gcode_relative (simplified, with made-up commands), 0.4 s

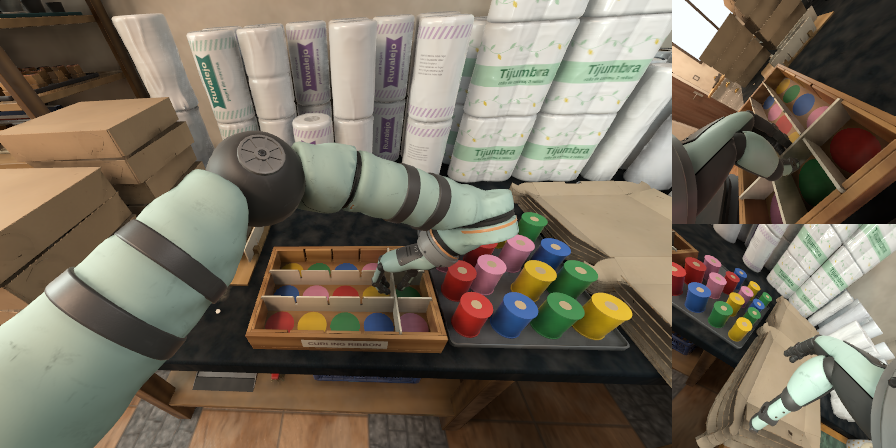R 350 -438 207, -1 0 -100, 100 0 -1, 81, tips 13 -10 103, 18 89 104, 3 90 105. L 488 3 49, 0 0 -100, 19 -98 0, 11, tips 12 -28 104, 18 -51 105, 4 -52 105. Base. Head 14 29. Camera 194 19 449, 73 21 -65, 24 -97 -5

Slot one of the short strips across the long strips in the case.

T2 G91 G1 X-0.3 Y0.3 Z0.2 A0.0 B0.0 C0.0 S0.0
T2 M100 (thumb) -0.2 -4.9 0.0
T2 M100 (index) 0.0 6.4 0.1
T2 M100 (middle) 0.0 6.7 0.1
